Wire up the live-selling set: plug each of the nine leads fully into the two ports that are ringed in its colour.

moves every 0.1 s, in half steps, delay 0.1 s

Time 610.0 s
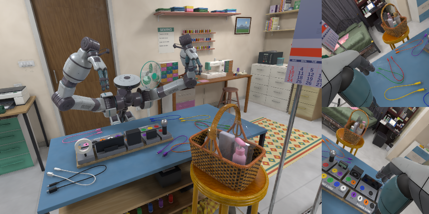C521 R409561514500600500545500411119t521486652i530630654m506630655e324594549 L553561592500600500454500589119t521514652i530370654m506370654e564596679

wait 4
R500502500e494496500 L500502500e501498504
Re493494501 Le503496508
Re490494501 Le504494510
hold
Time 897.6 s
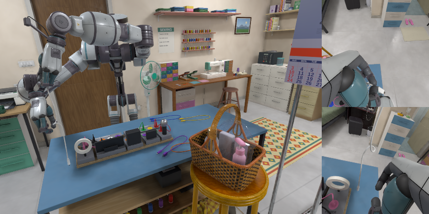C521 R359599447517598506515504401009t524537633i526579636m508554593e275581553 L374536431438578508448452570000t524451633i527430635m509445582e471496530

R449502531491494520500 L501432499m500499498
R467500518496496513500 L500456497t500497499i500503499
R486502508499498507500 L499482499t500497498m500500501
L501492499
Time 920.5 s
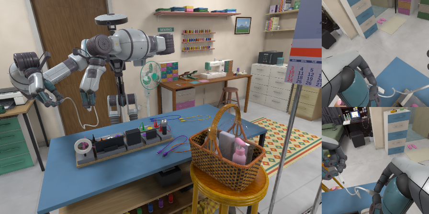C521 R377566445559580515503516401000t524545633i527569635m509556579e280570541 L416565435483595525498474597000t524451633i527430635m509445582e502510536

R378502551506518477500 L391498504476556484500i501505498m500500498e439500479
R383506549506518480500 L394502504476554487500t501494497m500500497e445504481
R387508545504516482500 L400506504476550490500t501493497i501506497e449506483
R398504539503514480500 L409500503476546493500m500499498
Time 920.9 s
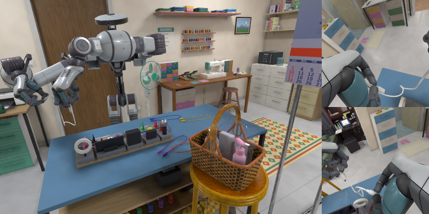C521 R353566455571570508492519402000t524545633i527569635m509556579e259568563 L395566435501599512533488594000t524451633i527430636m509445580e489509532

R411504535503514483500 L421502503479542496500
R435504528501510487500 L441504503484532499500
R459500518500506492500 L462500501489522500500t501495497
R480502508 L483500500494510500500t500496498i500504498
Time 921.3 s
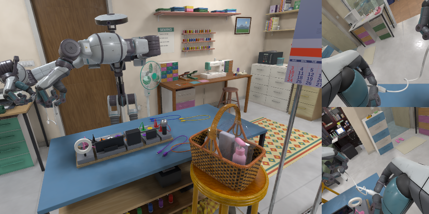C521 R336566461579561502486521403000t524545633i527569635m509556579e246560583 L380565435506600498557499582000t524451633i527430636m509444579e481511530

R493502501501502499500 Lt500497499i500503499m500501501
Lm500501502
Lm500501503
hold
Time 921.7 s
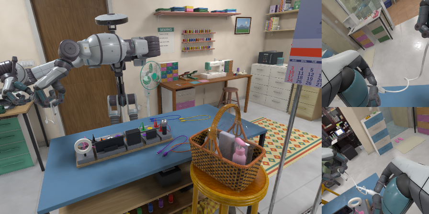C521 R335566461580560501485521403000t524545633i527569635m509556579e244558586 L379566435506600496559500581000t524451634i527430636m509445580e481512529

hold
B499501500
B496505500
B491510500
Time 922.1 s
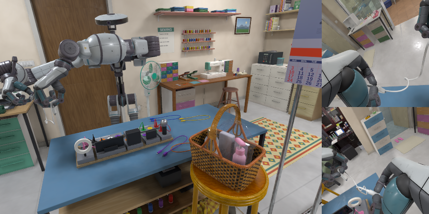C521 R335566462580560502486522403000t524545633i527569635m509556579e244558586 L379566435506600496559500581000t524451634i527430636m509445582e481512529

L503498503 B486516500
B481522500
B476527500
B472531500
